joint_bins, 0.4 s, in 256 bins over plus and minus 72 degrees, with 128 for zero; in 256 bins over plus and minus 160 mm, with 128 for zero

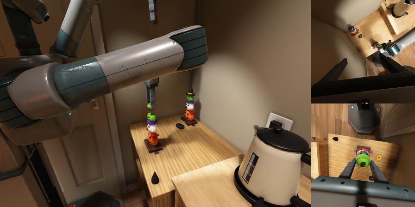R joints 105 16 -96 110 -78 84 -84, 504 8 278, 0 0 -100, 7 100 0, 56. L joints 152 -16 147 48 33 109 140, 612 180 713, 6 -3 -100, -48 -88 0, 128. Torso joints 712. Base. Camera 253 -659 577, 36 85 -38, 92 -40 -3

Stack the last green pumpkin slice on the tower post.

125 128 126 129 125 126 129 98 128 128 128 128 128 128 128 255 128 128 128 128
